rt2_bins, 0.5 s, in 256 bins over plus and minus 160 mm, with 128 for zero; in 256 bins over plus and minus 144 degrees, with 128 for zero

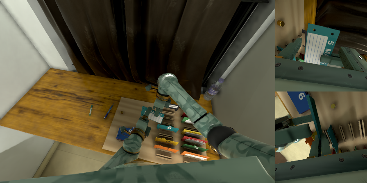R 388 -137 932, -27 15 -95, 83 -47 -31, 4. L 386 -88 920, 83 -48 -30, 26 -15 95, 96. Base. Camera 96 -7 1540, 60 -5 -80, -9 -100 0

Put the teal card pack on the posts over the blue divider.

0 128 128 128 128 128 128 255 135 124 126 128 128 128 31 128 128 128
